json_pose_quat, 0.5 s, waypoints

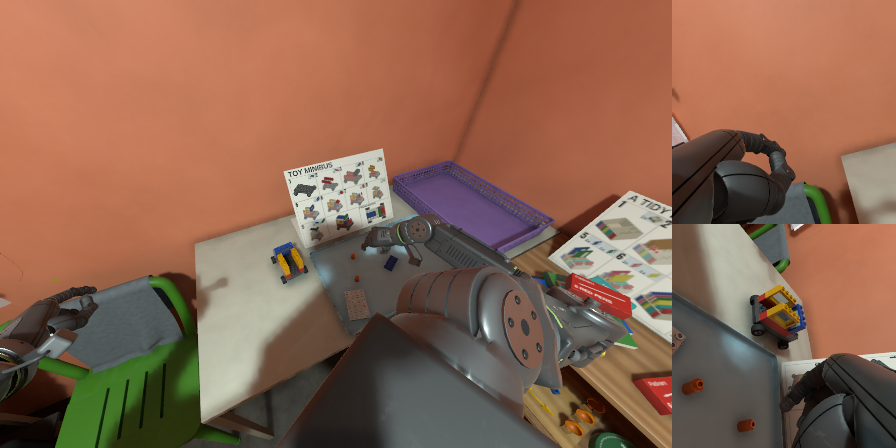R 311 -492 873, 23 -24 -94, 86 51 8, 28, tips 13 11 104, 13 67 106, 5 37 63, -8 34 56, -18 33 50. L 498 66 1067, 24 -36 -90, -96 3 -27, 0, tips 28 -66 79, 24 -92 102, 4 -34 54, -8 -32 49, -18 -31 46. Base. Head -50 44. Camera 105 -64 1427, 47 -55 -69, -76 -65 0
{"right": {"position": [0.311, -0.492, 0.873], "rotation": [0.163, 0.492, 0.854, -0.046], "gripper": 0.028, "thumb": [0.013, 0.011, 0.104], "index": [0.013, 0.067, 0.106], "middle": [0.005, 0.037, 0.063], "ring": [-0.008, 0.034, 0.056], "little": [-0.018, 0.033, 0.050]}, "left": {"position": [0.498, 0.066, 1.067], "rotation": [0.036, 0.662, -0.716, 0.220], "gripper": 0.000, "thumb": [0.028, -0.066, 0.079], "index": [0.024, -0.092, 0.102], "middle": [0.004, -0.034, 0.054], "ring": [-0.008, -0.032, 0.049], "little": [-0.018, -0.031, 0.046]}, "base": [0.000, 0.000, 0.000], "head": [-0.868, 0.761]}

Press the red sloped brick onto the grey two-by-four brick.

{"right": {"position": [0.139, -0.596, 0.819], "rotation": [0.058, 0.682, 0.728, -0.034], "gripper": 0.029, "index": [0.013, 0.067, 0.105], "ring": [-0.008, 0.034, 0.055]}, "left": {"position": [0.503, -0.127, 0.954], "rotation": [-0.025, 0.484, -0.848, 0.212], "thumb": [0.028, -0.066, 0.080], "index": [0.024, -0.093, 0.102], "middle": [0.004, -0.034, 0.053], "ring": [-0.008, -0.031, 0.049]}}
